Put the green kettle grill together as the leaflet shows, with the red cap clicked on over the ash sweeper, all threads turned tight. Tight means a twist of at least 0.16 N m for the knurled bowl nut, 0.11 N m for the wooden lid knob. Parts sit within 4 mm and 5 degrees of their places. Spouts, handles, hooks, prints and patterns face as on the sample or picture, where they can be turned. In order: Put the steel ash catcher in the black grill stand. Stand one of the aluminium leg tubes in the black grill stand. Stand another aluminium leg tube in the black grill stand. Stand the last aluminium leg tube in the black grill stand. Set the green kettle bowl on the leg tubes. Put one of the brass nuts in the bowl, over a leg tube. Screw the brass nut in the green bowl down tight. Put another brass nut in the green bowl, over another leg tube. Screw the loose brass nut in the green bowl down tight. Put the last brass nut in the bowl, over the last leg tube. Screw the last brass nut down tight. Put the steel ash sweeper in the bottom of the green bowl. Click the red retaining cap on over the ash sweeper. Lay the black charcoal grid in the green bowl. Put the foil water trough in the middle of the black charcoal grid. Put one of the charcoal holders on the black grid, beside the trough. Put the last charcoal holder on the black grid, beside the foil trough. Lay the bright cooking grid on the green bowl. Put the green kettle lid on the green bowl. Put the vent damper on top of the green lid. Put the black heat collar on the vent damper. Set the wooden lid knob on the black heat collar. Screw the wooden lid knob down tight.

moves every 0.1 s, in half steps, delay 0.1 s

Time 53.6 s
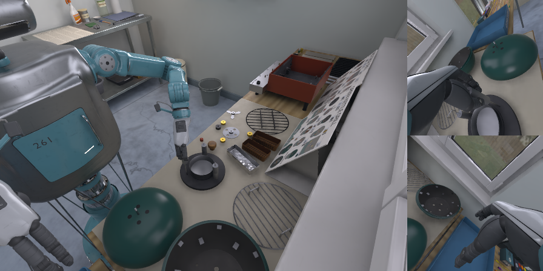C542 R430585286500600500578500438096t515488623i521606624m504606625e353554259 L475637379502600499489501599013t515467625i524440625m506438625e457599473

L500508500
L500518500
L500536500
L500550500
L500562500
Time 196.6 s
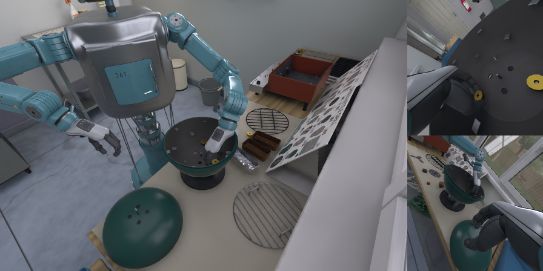C542 R416619369510599498598490481033t515523624i523571625m507571625e319559390 L505643376506600497558499581025t516471624i524431625m506431625e520602464

L494494501493384506500t500503500e476548528
L494498501493384506500
L496504499493384504500t499502501m500499501
L499510496493382504500t499497501i500503501m500503501
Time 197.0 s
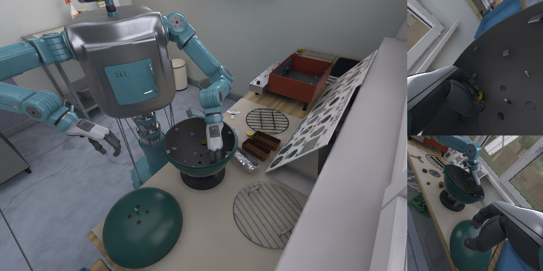C542 R416619369510599498598490481033t515523624i523571625m507571625e319559390 L503643376504600497479504598029t516475624i523431625m506431625e515612471

L501512494495382503500i500504500m500504500
L501510496497396503500t500495500i500505500m500505500
L503506497498434500500t500498499i500501499m500501499
L504504499500472500500t501493498i500503499m500503498
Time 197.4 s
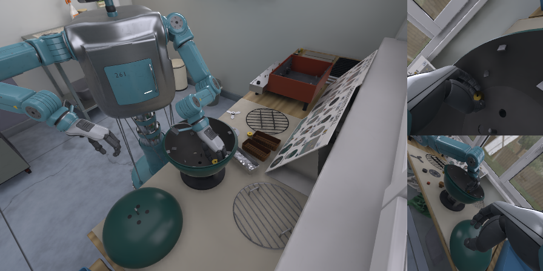C542 R416619368510599498598490481033t515523624i523571625m507571625e319559390 L504645375505600496416506553022t515471624i524434625m507434625e498619459

L502502500500498500500t501487496i499506498m499506497
L502500502502526500500t502482494i499508498m499507497
L500500502506568499500t501484495e555496543
L501500504507602496500t501484495i499509498m500506498
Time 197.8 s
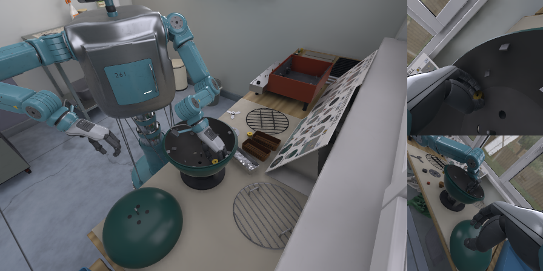C542 R416619369510599498598490481033t515523624i523571625m507571625e319559390 L504645375505600496422506562017t516468623i524435625m506437624e498619460

L500500502507616496500i499510497
L500502502507620496500i498511497
L500502502508620498500t499486495
L500502502508618498500
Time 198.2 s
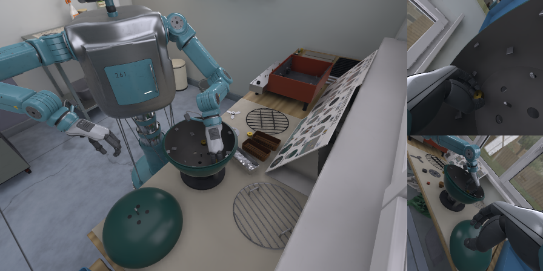C542 R416619369510599498598490481033t515523624i523571625m507571625e319559390 L504645376506600497502503600017t516467623i523434625m506436624e516612471

L502502502506616499500
L502502500505614497500
L500502500505616497500
L498500498505604497500
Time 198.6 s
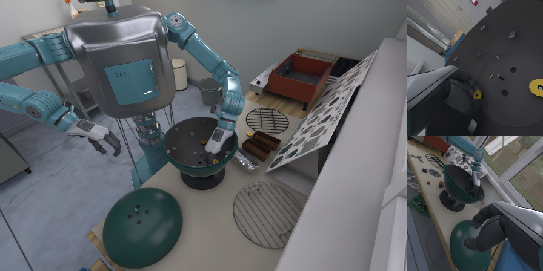C542 R416619369510599498598490481033t515523624i523571625m507571625e319559390 L505645375506600496567499574017t515468623i523435625m506436624e519604466

L498500498504562499500
hold
hold
hold
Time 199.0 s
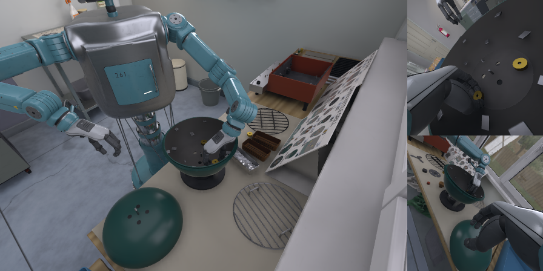C542 R416619369510599498598490481033t515523624i523571625m507571625e319559389 L504645375505600496590497544017t514469624i523436625m506437624e515598454

L498500500500506498500t502485496i500507498m500505499
L498500500500512498500t501493498i500503499m500502499
L498500500500504500500t500500499i500499500m500499500
L498498500500484500500t500501500
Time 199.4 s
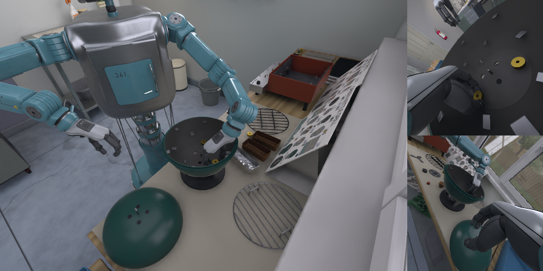C542 R416619369510599498598490481033t515523624i523571625m507571625e319559390 L504645375505600496592497540018t514470624i523436625m506437624e514597453

L500496502498444500500t500501500i500498500m500498500
L503492503496408501500t500501500i500497500m500498500
L501490504495392503500t501502500i500497500m500497500e522548579
L500488502493388506500e502552561
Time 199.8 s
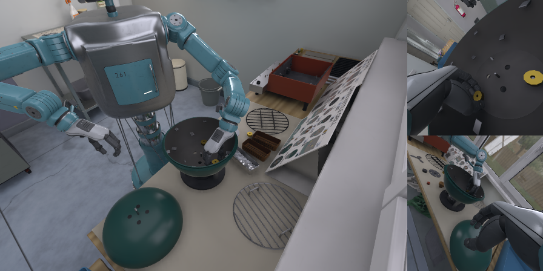C542 R416619369510599498598490481033t515523624i523571625m507571625e319559390 L504644376506600498557499582025t514472624i523433625m506432625e519604466

L498492500491386506500m500500499e482550539
L496496501493386504500i499500500e467548516
L494502501493386504500t500501500i500500501
L496508499493384504500t501499501m501500502
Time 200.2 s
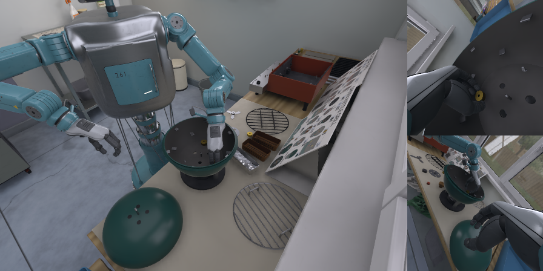C542 R416619369510599498598490481033t515523624i523571625m507571625e319559390 L504643376505600497479504598027t515474624i523432625m506432624e513615470

L499510496493382504500t501496500i501498500m501502501
L501512494495388505500m500503501
L503508495497420503500t500499500i500501500m499500500
L504506499500458500500t500497499i500504500m499502499
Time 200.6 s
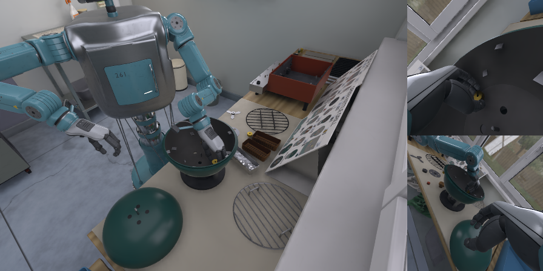C542 R416619369510599498598490481033t515523624i523571625m507571625e319559390 L503644375504600495419506558024t515471624i524430625m507433626e498619460

L504504501502488500500t501490497i499508499m500505498
L502502500502512500500t501483495i499510498m500508497
L500502500504552499500t501483495i499509498e542494531
L498500502505592497500i499509498m500506498
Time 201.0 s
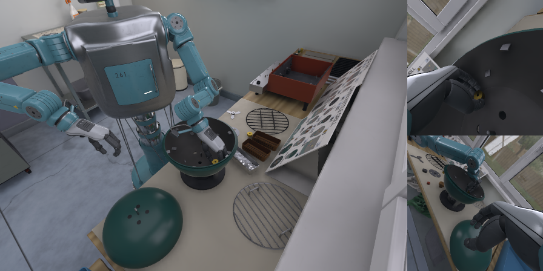C542 R416619369510599498598490481033t515523624i523571625m507571625e319559390 L504645376505600496424506565017t516468623i524434625m506437624e500619462

L500502502507614496500t501484495
L500502502507620496500t501485495i499510497m500507497
L500502502508620498500t500486495m500507497
L500502502508618498500t500487496
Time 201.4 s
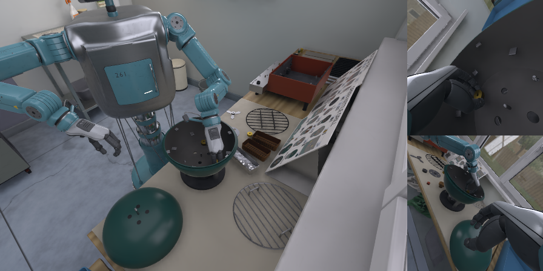C542 R416619369510599498598490481033t515523624i523571625m507571625e319559390 L504645376506600497496503600016t516467623i524435625m506436625e515613471

L502500502505616497500i498508498m500506498
L502500500505614497500t501488496
L500502500505616497500
L500502498505614497500t501490497i499507498m500505498
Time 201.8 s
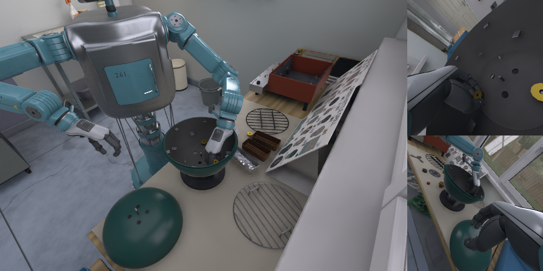C542 R416619369510599498598490481033t515523624i523571625m507571625e319559390 L505645375506600496570498571017t516467624i524434625m506436625e518603463

L498500498504586499500t500495499i500503499m500502499
L496500499504546499500t499500500i500499500m500499500
L496500501502512500500t500500499i500498500
L498500500500492500500t500500499i500497500m500497500
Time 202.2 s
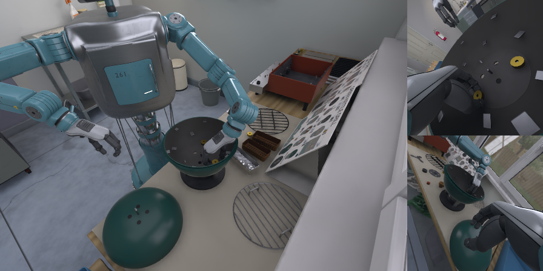C542 R416619369510599498598490481033t515523624i523571625m507571625e319559390 L504645375505600496592497538020t515470624i524434625m506435624e514596452

L500498502498452500500t501501499i500497500m500497500
L503492503496412501500t501502500i500496500m500496500
L501488504495392503500i500498500m500498500
L497488503493388506500t500503500e505554567
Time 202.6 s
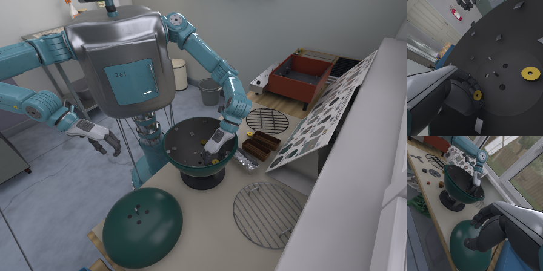C542 R416619369510599498598490481033t515523624i523571625m507571625e319559390 L505644376506600497569498572025t516471623i524430625m506431624e518601461

L494492501493386506500t500503500e482560545
L494496501493384506500m500500501e464556523
L496500499493384504500t500502501
L496506499493382504500m501499501
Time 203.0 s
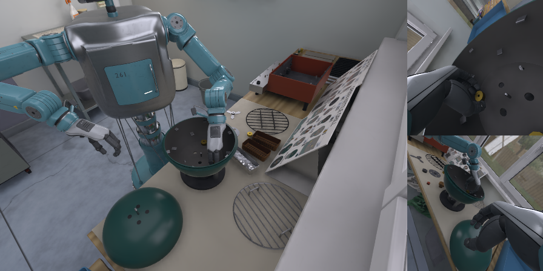C542 R416619369510599498598490481033t515523624i523571625m507571625e319559390 L504643376505600497484504599029t515474624i524430625m506431625e513615470

L499510496493382504500t500497500i500504500m501504500
L501512494495384503500t500496500m500502500
L503508495497410503500t500496500i500504500m500499500
L503504497498450500500t500497500i500504500
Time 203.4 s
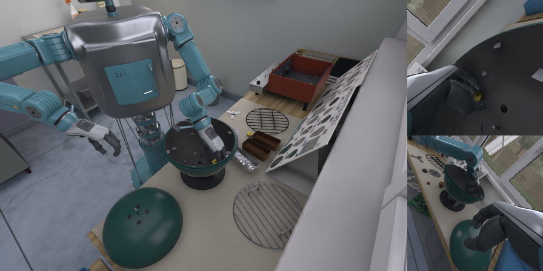C542 R416619369510599498598490481033t515523624i523571625m507571625e319559390 L503644375504600496423506564024t515472624i524433625m507433626e501620463

L506502499500484500500t499500500i499500500m500502499
L504502501502506500500t500495499i499501500m500504499
L502502502504544499500t501489497i499504499m499507498
L500504502506586499500t502483495i499508498m499508497e567494550
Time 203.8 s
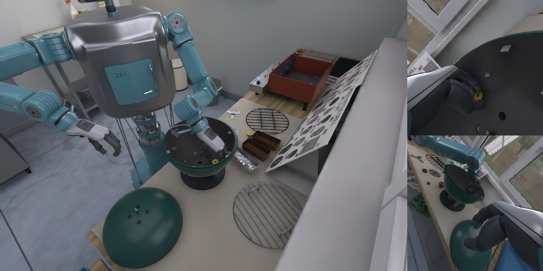C542 R416619369510599498598490481033t515523624i523571625m507571625e319559390 L504644375505600496418507557020t515470624i524434625m507435625e496620460

L501502504507610496500t501485495
L502502502507620496500t499484495i499510497m500509497
L502502502507620496500t498485495
L502502502507620496500
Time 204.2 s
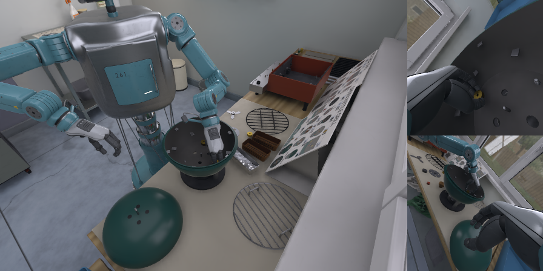C542 R416619369510599498598490481033t515523624i523571625m507571625e319559390 L504645376506600496491504600017t517467624i524435625m506436625e514614471

L502502502507618496500t498486495
L504502501508616498500
L502502500506616499500
L500502498505616497500t499487496i499508498
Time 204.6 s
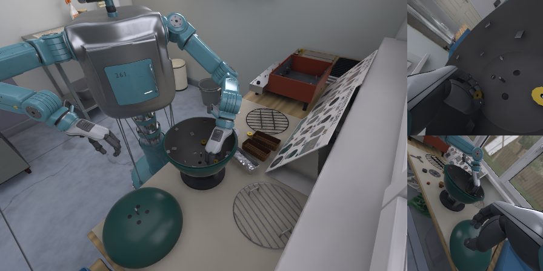C542 R416619369510599498598490481033t515523624i523571625m507571625e319559390 L504645375506600497567498574017t516468624i524436625m506436625e518604463

L500500498503590497500
L500500500502544500500
Li499505498m500507497
Lt499489496i499503499m500505498
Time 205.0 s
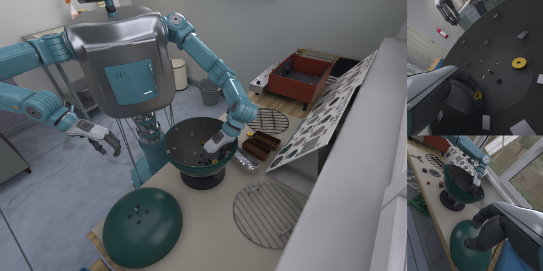C542 R416619368510599498598490481033t515523624i523571625m507571625e319559389 L504645375505600496591497542017t515469624i524437624m506437625e514598454

Lt499488496
L500500500500502500500t500491498m500504499
L500500500500508500500t500497500i500501500m500502500
L498500500502510498500t500501500i501500500m500499500
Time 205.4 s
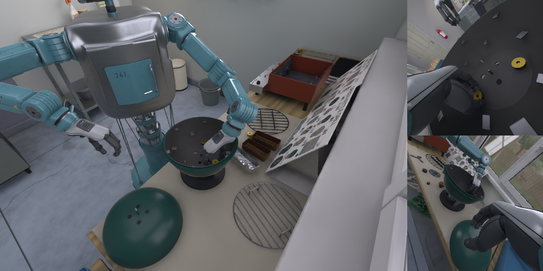C542 R416619369510599498598490481033t515523624i523571625m507571625e319559390 L504645375505600496592497540018t515470624i524437624m506436625e514597453

L498502500500502498500t500501500i500499500m500499500
L500500500500482500500t500501500i500498500m500498500
L504496501498440502500t500502500i500497500m500497500
L505492503495404503500t500503500i500497500m500496500
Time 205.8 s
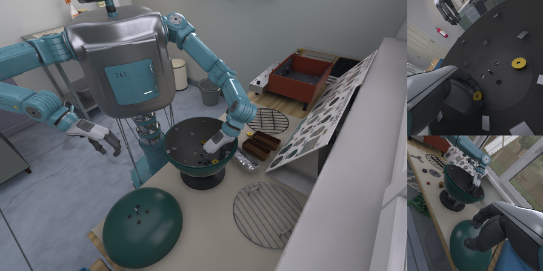C542 R416619369510599498598490481033t515523624i523571625m507571625e319559390 L504645375506600497588496547022t515472624i524435625m506434625e514598454

L501490504493390504500
L497488503493390506500
L494492501493390506500m500501500
L494498501493390506500t500501500m500501500
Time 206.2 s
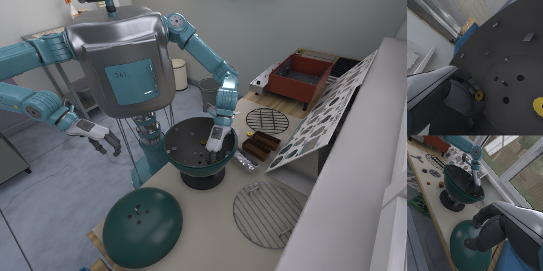C542 R416619369510599498598490481033t515523624i523571625m507571625e319559390 L504643376506600497521501598028t515474624i524432625m506431625e519608470

L494502499493388506500i500499500m501500500
L496508499493386506500t500498500i500500501m501501500
L499510496493384504500t500495500i500502501m500504500
L503510495495386503500m500501500
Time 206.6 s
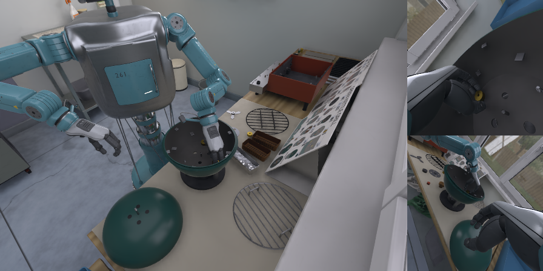C542 R416619369510599498598490481033t515523624i523571625m507571625e319559390 L503644376504600496452505588027t515474624i524432625m507431625e512615469

L503508497498418502500t500496500i500505500m500499500
L504506499500458500500t501497499i499502499m500501499
L504504499502490500500t501492497i499505498m499504498
L504504501502512500500t502485495i499507498m499507498
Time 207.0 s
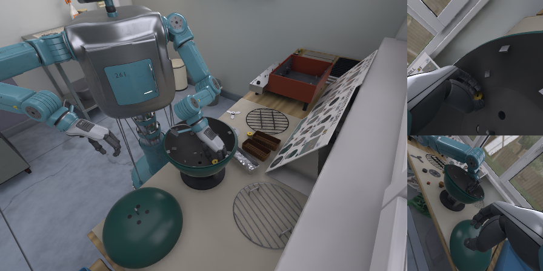C542 R416619369510599498598490481033t515523624i523571625m507571625e319559390 L503644375505600495417507555021t515470624i524434625m507434625e499618460

L502504502504550499500t502483495i499508498m499507498
L501504504508590498500t501483495i499509498m500506498
L501504504509614496500i498510497m500506498
L502504502507620496500
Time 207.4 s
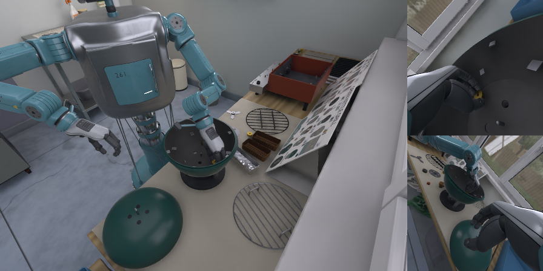C542 R416619369510599498598490481033t515523624i523571625m507571625e319559390 L504644376505600496448506585017t516467623i524434625m506436624e506618465

L502504502507618496500t499486495
L502504502507614496500
L502504502508614498500
L504504501508614498500
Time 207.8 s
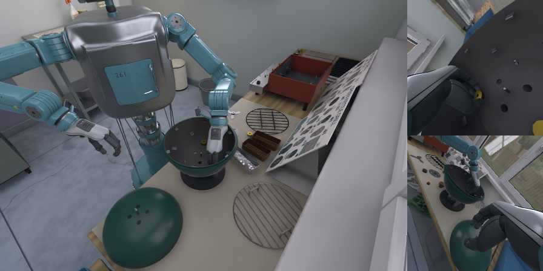C542 R416619369510599498598490481033t515523624i523571625m507571625e319559390 L504645376506600497537501593017t515468623i523435625m506436624e520607469

L504504499507614496500
L500504498505616497500t500487496i499508498m500505498
L498502498503590497500t500494498i500504499m500502499
L498502498502552500500t500499500i500499500m500499500
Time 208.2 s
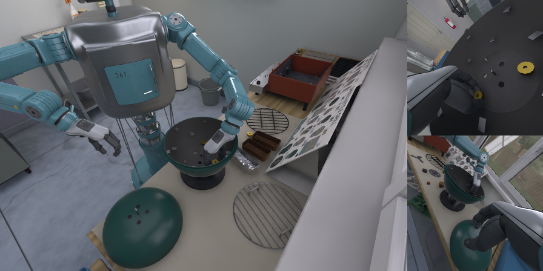C542 R416619369510599498598490481033t515523624i523571625m507571625e319559389 L504645375506600496590497543018t515469624i523436625m506437624e515597454

L498502500502518500500t500500499i500498500m500498501
L498500500500496500500t500501500i500497501m500497501
L500498500498458500500i500497500m500497500
L503494503497416503500t500502500i500497500m500497500
